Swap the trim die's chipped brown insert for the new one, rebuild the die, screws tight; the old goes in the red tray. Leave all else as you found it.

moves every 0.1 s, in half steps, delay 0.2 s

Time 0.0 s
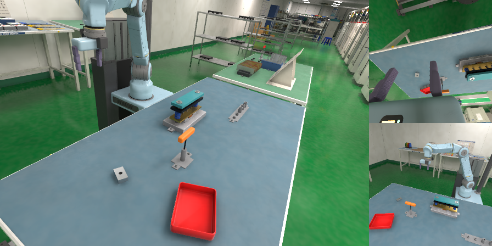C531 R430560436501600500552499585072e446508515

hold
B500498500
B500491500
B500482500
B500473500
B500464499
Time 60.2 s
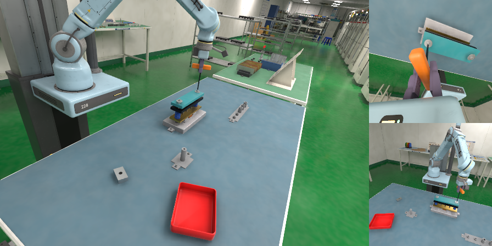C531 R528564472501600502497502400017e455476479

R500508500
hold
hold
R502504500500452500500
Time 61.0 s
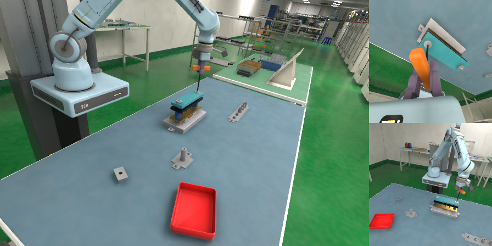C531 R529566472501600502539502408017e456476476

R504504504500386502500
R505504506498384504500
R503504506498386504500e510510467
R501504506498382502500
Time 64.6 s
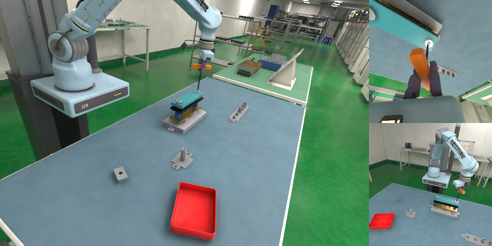C531 R529564475499600498497502600017e459478455

R505500493500614500500
R503498492500612500500
R501498492500614498500
R499500492500614498500
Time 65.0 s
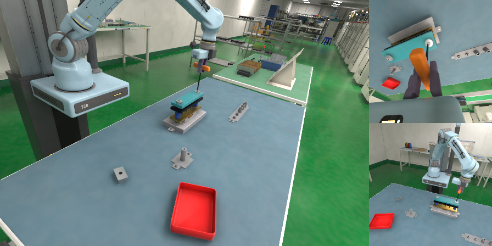C531 R530564474498600499572502569017e459478460

R497500492502612500500
R497500492502614500500
R495500494500612500500
R493500495500614500500
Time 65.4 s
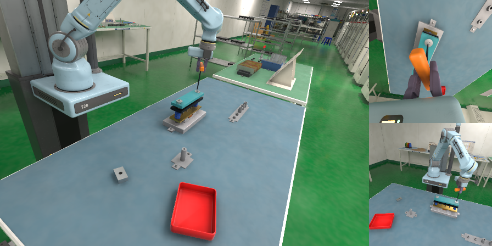C531 R530564473498600501600502491017e458477466

R494500497500612498500e491494523
R494498497500614498500
R492498499502614498500
R492500501502610498500
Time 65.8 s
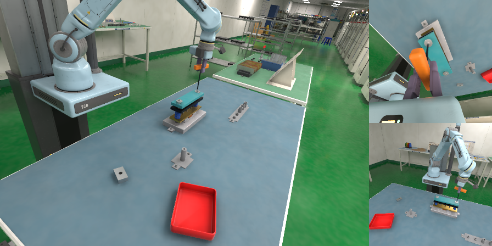C531 R529564472499600502559502419017e457476472

R494502501500576500500
R498502500500530500500
R500508500500506500500
R500512500
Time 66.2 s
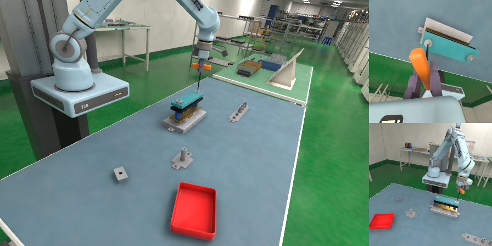C531 R528564472501600502497502400017e455475478

R500510500
R500504500
hold
hold
R504504500500452500500
